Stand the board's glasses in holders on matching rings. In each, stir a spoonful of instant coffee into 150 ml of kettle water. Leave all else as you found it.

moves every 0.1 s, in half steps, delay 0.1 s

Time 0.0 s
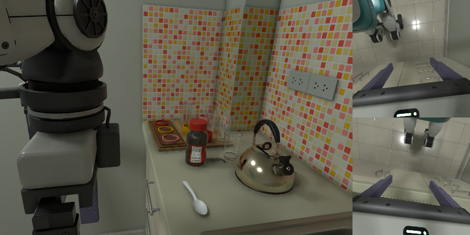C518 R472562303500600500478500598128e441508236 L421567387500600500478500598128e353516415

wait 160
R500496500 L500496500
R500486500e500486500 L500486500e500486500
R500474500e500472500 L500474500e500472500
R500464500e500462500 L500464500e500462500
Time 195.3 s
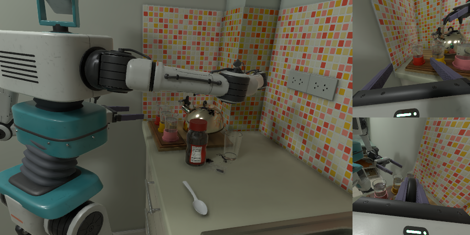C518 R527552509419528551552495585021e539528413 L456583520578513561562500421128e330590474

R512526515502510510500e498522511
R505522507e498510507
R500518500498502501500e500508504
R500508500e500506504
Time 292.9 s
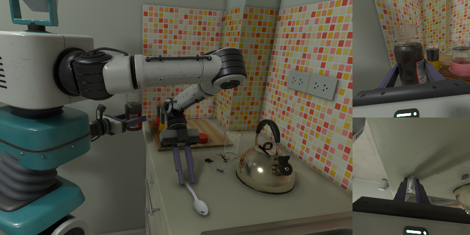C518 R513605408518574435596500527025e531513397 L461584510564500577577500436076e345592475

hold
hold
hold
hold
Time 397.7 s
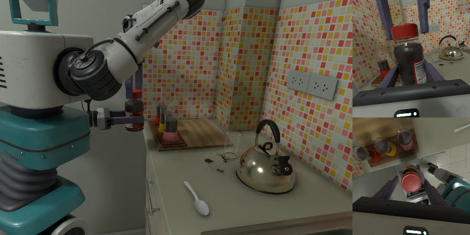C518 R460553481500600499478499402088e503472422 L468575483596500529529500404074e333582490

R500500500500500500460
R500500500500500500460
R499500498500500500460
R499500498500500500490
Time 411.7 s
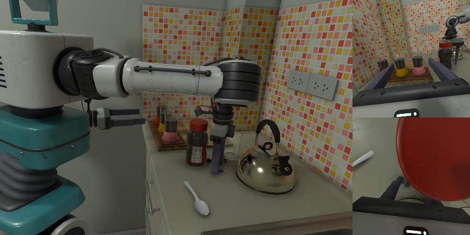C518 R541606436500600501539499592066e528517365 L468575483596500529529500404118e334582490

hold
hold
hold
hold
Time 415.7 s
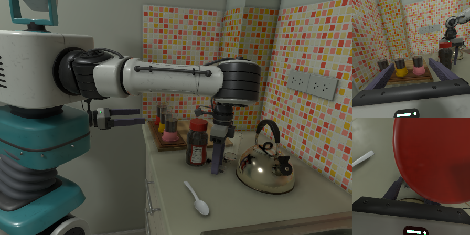C518 R541607436500600500539500592059e529517365 L468575483596500529529500404118e334582490

R500500500500500500497
hold
R500500500500500500497
hold
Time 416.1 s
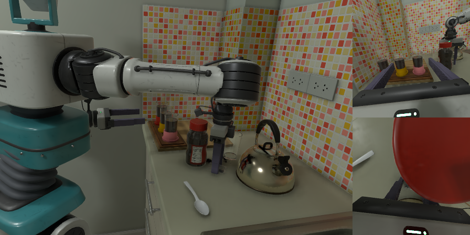C518 R541607436500600500539500592053e529517365 L468575483596500529529500404118e334582490

R500500500500500500497
hold
R500500500500500500497
R500494500
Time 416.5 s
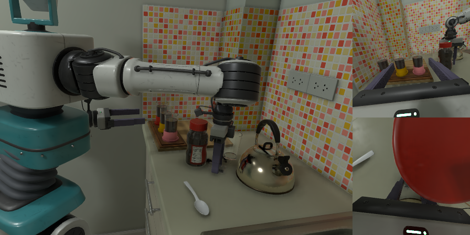C518 R541607436500600500539500592047e529517365 L468575483596500529529500404118e334582490

R500488500500500500497
R500478500
R502470499500502500497
R504464500500510500500
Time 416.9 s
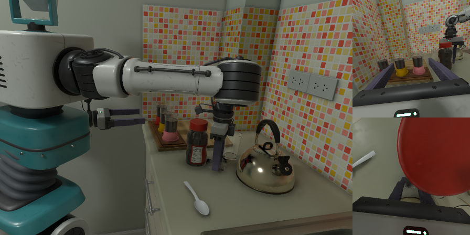C518 R541604436500600500539500592041e528517364 L468575483596500529529500404118e334582490

R505464502500516500497
R507468502500520500500
R509474501500522500497
R507482502500518500500
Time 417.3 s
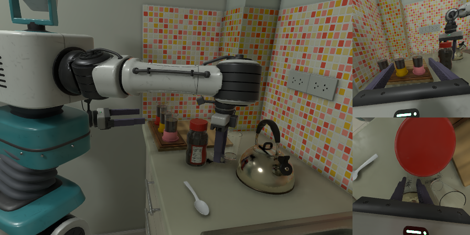C518 R542596436500600500549500587035e528516363 L468575483596500529529500404118e334582490

R504490500500512500497
hold
R500500500500500500497
hold
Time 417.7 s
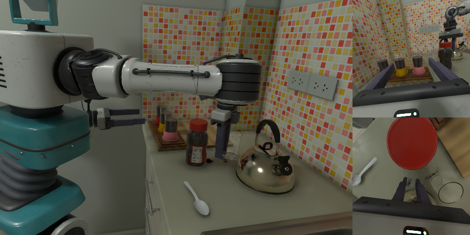C518 R543594436500600500558500582029e528516363 L468575483596500529529500404118e334582490

R500500500500500500497
hold
R500500500500500500497
hold
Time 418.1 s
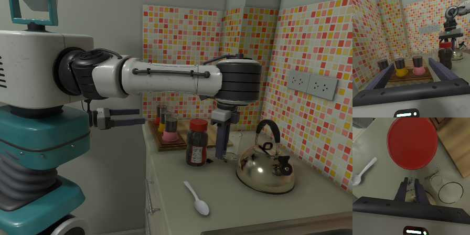C518 R543594436500600500557500582023e528516363 L468575483596500529529500404118e334582490

R500500500500500500497
hold
R500500500500500500497
hold
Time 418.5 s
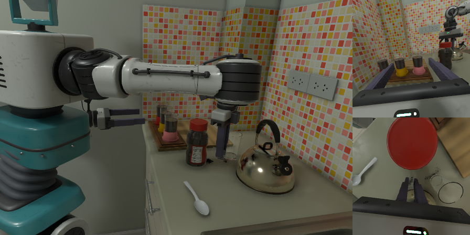C518 R543594436500600500557500582017e528516363 L468575483596500529529500404118e334582490

R500500500500500500497
hold
R500500500500500500497
hold
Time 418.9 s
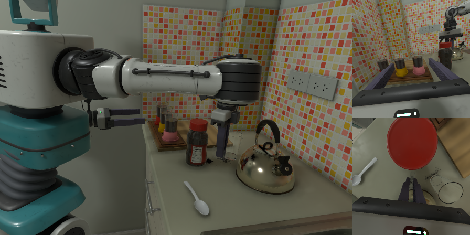C518 R543594436500600500557500582011e528516363 L468575483596500529529500404118e334582490

R500500500500500500497
hold
hold
hold
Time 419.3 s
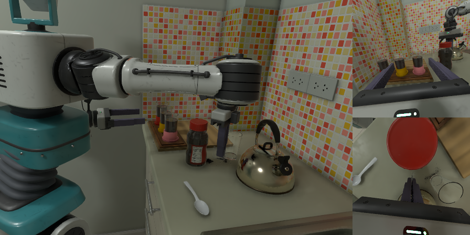C518 R543594436500600500557500582003e528516363 L468575483596500529529500404118e334582490

hold
hold
hold
hold
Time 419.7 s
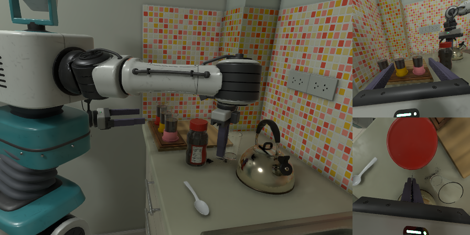C518 R543594436500600500557500582003e528516363 L468575483596500529529500404118e334582490

hold
hold
hold
hold
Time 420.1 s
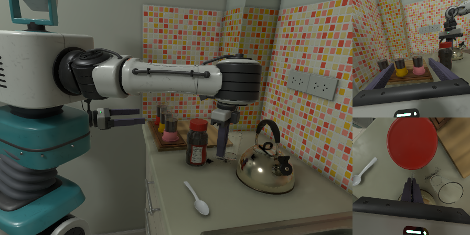C518 R543594436500600500557500582003e528516363 L468575483596500529529500404118e334582490

hold
hold
hold
hold
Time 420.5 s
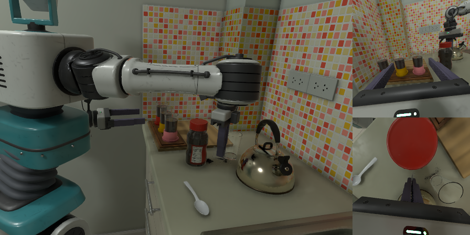C518 R543594436500600500557500582003e528516363 L468575483596500529529500404118e334582490

hold
hold
hold
hold
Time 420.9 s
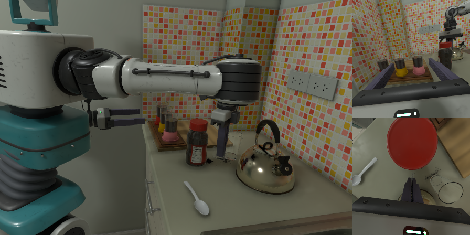C518 R543594436500600500557500582003e528516363 L468575483596500529529500404118e334582490

hold
hold
hold
hold
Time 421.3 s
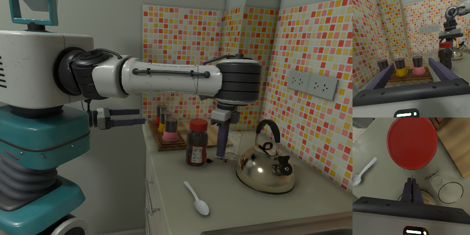C518 R543594436500600500557500582003e528516363 L468575483596500529529500404118e334582490

hold
hold
hold
hold
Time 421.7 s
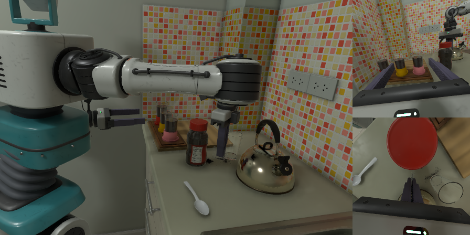C518 R543594436500600500557500582003e528516363 L468575483596500529529500404118e334582490

hold
hold
hold
hold
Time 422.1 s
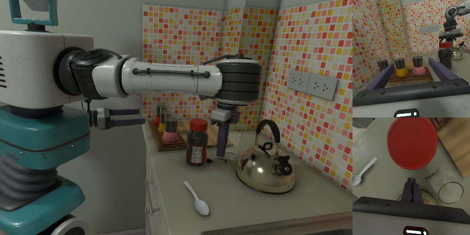C518 R543594436500600500557500582003e528516363 L468575483596500529529500404118e334582490

hold
hold
hold
hold
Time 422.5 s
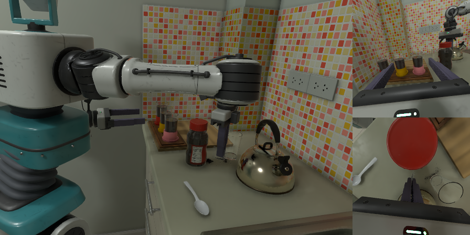C518 R543594436500600500557500582003e528516363 L468575483596500529529500404118e334582490

hold
hold
hold
hold
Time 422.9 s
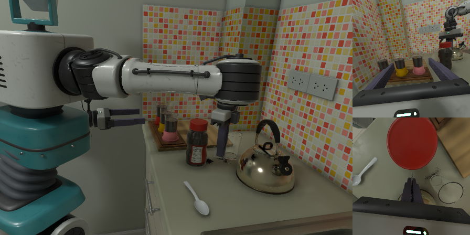C518 R543594436500600500557500582003e528516363 L468575483596500529529500404118e334582490

hold
hold
hold
hold
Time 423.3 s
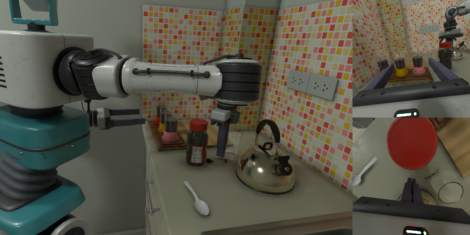C518 R543594436500600500557500582003e528516363 L468575483596500529529500404118e334582490

R501500502500506500500
R501500502500512500500
R501500502500520500500
R503500503500530500500
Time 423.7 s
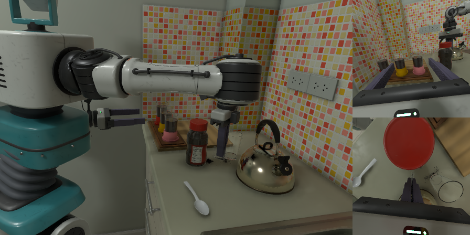C518 R544594436500600500561500579003e528516363 L468575483596500529529500404118e334582490

R504500505500538500500
R504498505500542500500
R504498505500544500500
R504498505500544500500
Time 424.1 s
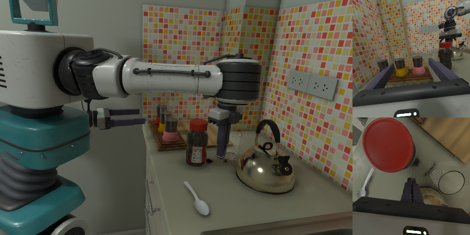C518 R544593437500600500580500560003e528516364 L468575483596500529529500404118e334582490

R504500505500544500500
R504500505500546500500e500490506
R504500505500546500500
R505498507500544500500
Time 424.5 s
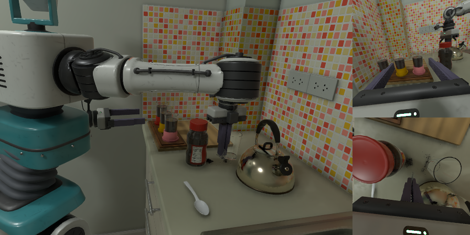C518 R545593438500600500596500529003e529515366 L468575483596500529529500404118e334582490

R502500506500544500500
R502500506500544500500
R501500508500544500500
R499500509500544500500
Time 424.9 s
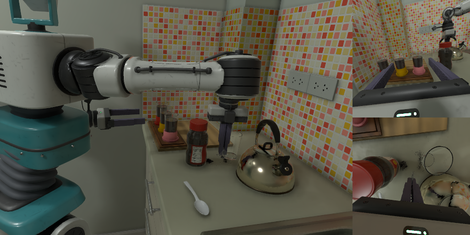C518 R546593440500600500600500499003e529514367 L468575483596500529529500404118e334582490

R499500509500544500500
R499500509500546500500
R500500511500546500500
R500500511500544500500
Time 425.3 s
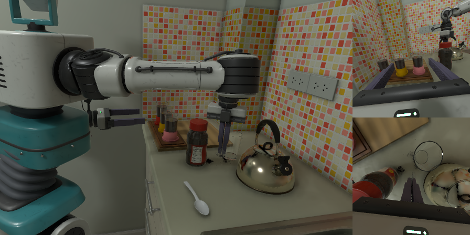C518 R546593442500600500592500461003e529514369 L468575483596500529529500404118e334582490

R499502509500544500500
R499502509500544500500
R499500509500544500500e502494510
R499500509499546503500e502492510
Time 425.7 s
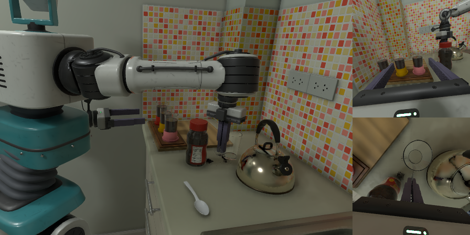C518 R546593444500600500576500435003e530514372 L468575483596500529529500404118e334582490

R500502511499546503500e502492516
R500506511500542500500
R498512511498540501500
R498520511499536503500
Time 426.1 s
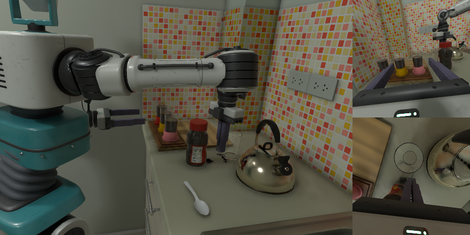C518 R545594446498600500546500411003e530512374 L468575483596500529529499404118e334583490

R500528511500528504500
R498532507500520504500
R499530503499510503500
R501524502
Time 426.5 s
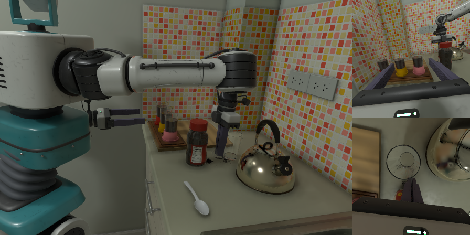C518 R545599448496600499526500403003e531513378 L468575483596500529529500404118e334582490

R500518500
R500510500
R500504500
hold
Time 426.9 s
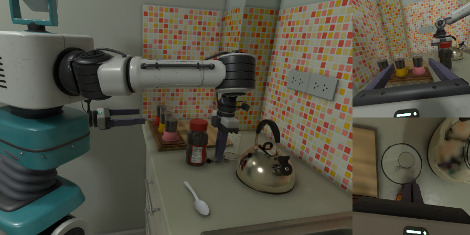C518 R545604449495600499524500403003e531514380 L468575483596500529529500404118e334582490

hold
hold
R500502500500502500511
R500506500500502500525
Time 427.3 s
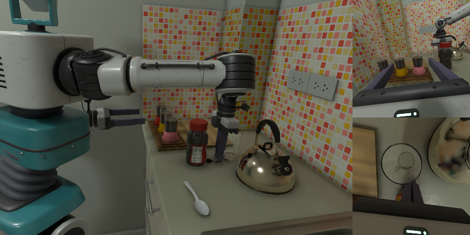C518 R545604449495600499524500403003e531515380 L468575483596500529529500404118e334582490

R500508500
R500508500500500500540
R500506500500500500522
R500504500
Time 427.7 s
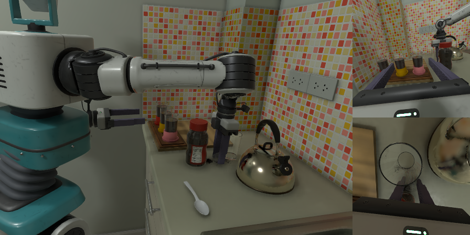C518 R545606449495600499523500403048e531515380 L468575483596500529529500404118e334582490

hold
R500502500500500500510
hold
hold
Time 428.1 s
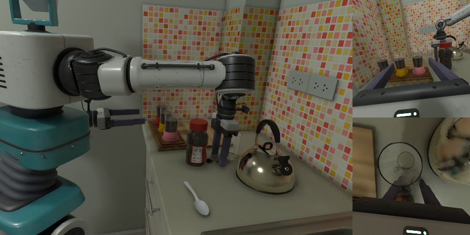C518 R545606449495600499523500403060e531515380 L468575483596500529529500404118e334582490

hold
hold
hold
hold
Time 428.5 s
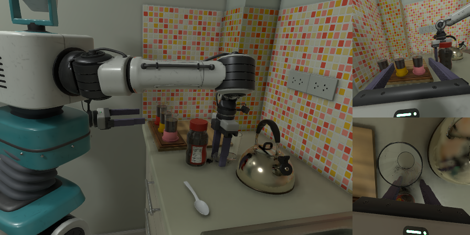C518 R545606449495600499523500403060e531515380 L468575483596500529529500404118e334582490

hold
hold
hold
hold
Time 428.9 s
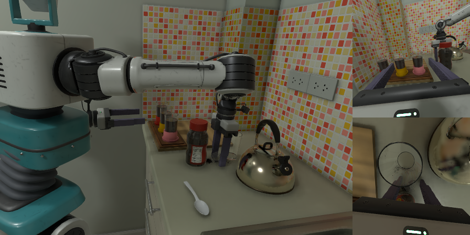C518 R545606449495600499523500403060e531515380 L468575483596500529529500404118e334582490

hold
hold
hold
hold
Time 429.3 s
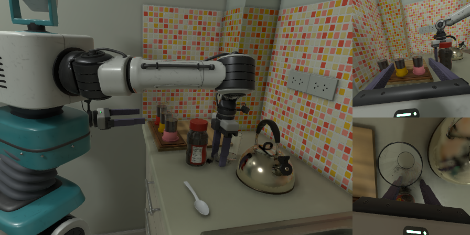C518 R545606449495600499523500403060e531515380 L468575483596500529529500404118e334582490

hold
hold
hold
hold
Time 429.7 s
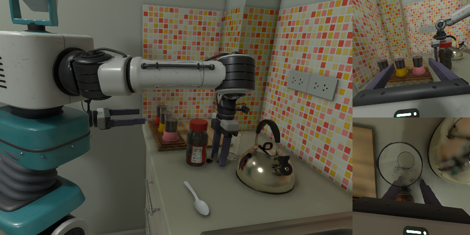C518 R545606449495600499523500403060e531515380 L468575483596500529529500404118e334582490

hold
hold
hold
hold
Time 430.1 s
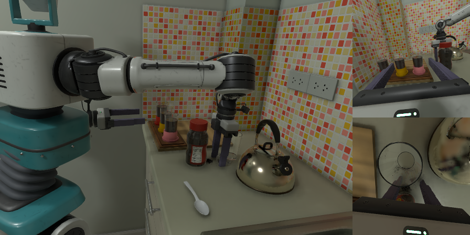C518 R545606449495600499523500403060e531515380 L468575483596500529529500404118e334582490

hold
hold
hold
hold
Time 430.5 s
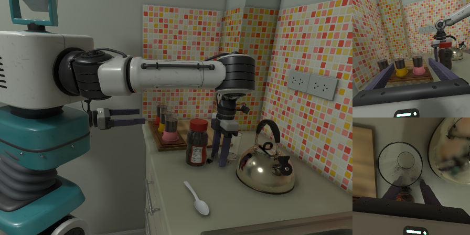C518 R545606449495600499523500403060e531515380 L468575483596500529529500404118e334582490

hold
hold
hold
hold
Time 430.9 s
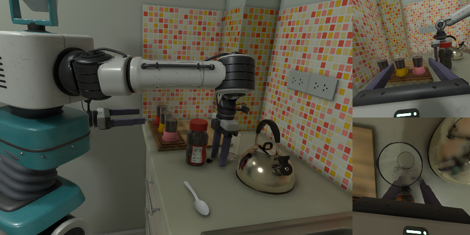C518 R545606449495600499523500403060e531515380 L468575483596500529529500404118e334582490

hold
hold
hold
hold
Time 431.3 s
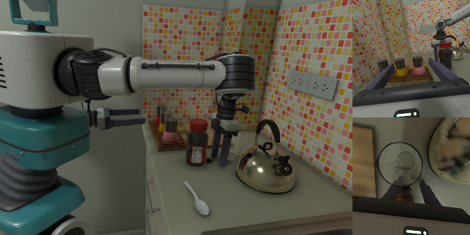C518 R545606449495600499523500403060e531515380 L468575483596500529529500404118e334582490

hold
hold
hold
hold
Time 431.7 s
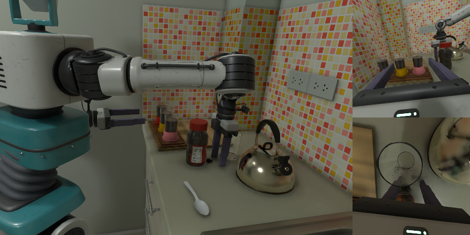C518 R545606449495600499523500403060e531515380 L468575483596500529529500404118e334582490

hold
hold
hold
hold
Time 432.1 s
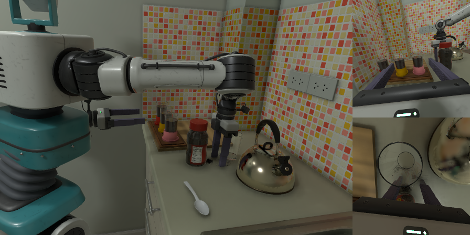C518 R545606449495600499523500403060e531515380 L468575483596500529529500404118e334582490

hold
hold
hold
hold
